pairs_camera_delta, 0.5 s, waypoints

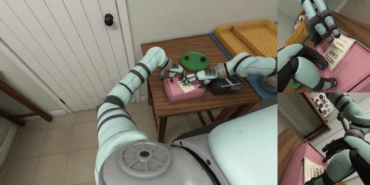R 254 -36 637, -24 43 87, -96 -20 -17, 70, tips 13 -2 105, 18 81 105, 4 81 105. L 193 -66 699, 16 55 82, -97 25 2, 30, tips 13 -18 105, 17 -61 105, 4 -60 105. Base. Camera 614, -9 -59 -80

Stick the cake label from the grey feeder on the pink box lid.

R: position x=-3 y=+2 z=+24 rotation rx=+0.7 ry=+5.8 rz=-13.5 grip=-1 thumb thumb_x=+0 thumb_y=+1 thumb_z=+0 index index_x=+0 index_y=+0 index_z=+0 middle middle_x=+0 middle_y=+0 middle_z=+0 | L: position x=+0 y=+2 z=+3 rotation rx=+0.1 ry=+0.2 rz=-0.1 grip=+2 thumb thumb_x=-1 thumb_y=+2 thumb_z=+0 index index_x=+0 index_y=+0 index_z=+0 middle middle_x=+0 middle_y=+0 middle_z=+1 | base forward=+0 left=+0 turn_left=+0.0
